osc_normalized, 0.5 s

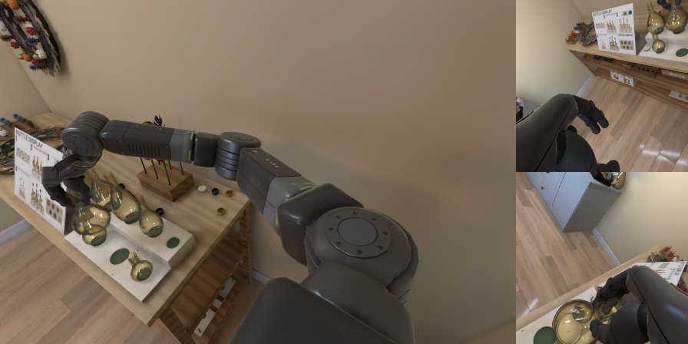R 623 -137 1081, 4 2 -100, 84 54 5, 13, tips 14 34 123, 23 62 125, 5 62 124, -10 43 55, -22 42 51. L 422 362 1223, 0 -1 -100, -92 38 0, 44, tips 15 -17 124, 24 -77 125, 6 -76 125, -10 -40 66, -21 -39 59. Base. Head -57 40. Camera 39 -70 1488, 42 -65 -64, -84 -54 0

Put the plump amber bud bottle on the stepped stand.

[0.000, 0.008, -0.639, -0.002, -0.003, 0.207, 1.00, 0.000, 0.000, 0.000, 0.000, 0.000, 0.000, 0.000, 0.000, 0.000, 0.000, 0.000, 0.000, 0.000, 0.000, 0.000, 0.000, 0.000, 0.000, 0.000, 0.000, 0.000, 0.08, 0.000, 0.000, 0.000, 0.000, 0.000, 0.000, 0.000, 0.000, 0.000, 0.000, 0.000, 0.000, 0.000, 0.000, 0.000, 0.000, 0.000, 0.000, 0.000, 0.000]
